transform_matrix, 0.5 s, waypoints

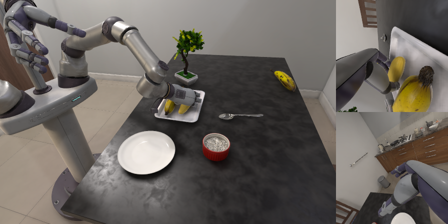R 612 -92 411, 81 37 -46, 39 -92 -5, 106, tips 16 -12 136, 28 115 137, 5 116 138, -18 116 134. L 649 342 27, -29 71 -64, -94 -33 5, 32, tips 17 -23 137, 24 -71 138, 6 -73 138, -13 -67 134. Camera 1052 -283 523, -52 61 -59, 79 61 -6
right matrix: 0.437 0.389 0.811 0.612 0.141 -0.920 0.366 -0.092 0.889 -0.046 -0.456 0.411; gripper: 0.106; thumb: 0.016 -0.012 0.136; index: 0.028 0.115 0.137; middle: 0.005 0.116 0.138; ring: -0.018 0.116 0.134
left matrix: 0.178 -0.941 -0.288 0.649 -0.618 -0.335 0.712 0.342 -0.766 0.051 -0.641 0.027; gripper: 0.032; thumb: 0.017 -0.023 0.137; index: 0.024 -0.071 0.138; middle: 0.006 -0.073 0.138; ring: -0.013 -0.067 0.134

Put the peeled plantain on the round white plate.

left matrix: 0.162 -0.950 -0.267 0.644 -0.623 -0.308 0.719 0.328 -0.766 0.050 -0.641 0.072; gripper: 0.017; thumb: 0.018 -0.034 0.135; index: 0.023 -0.065 0.136; middle: 0.005 -0.071 0.137
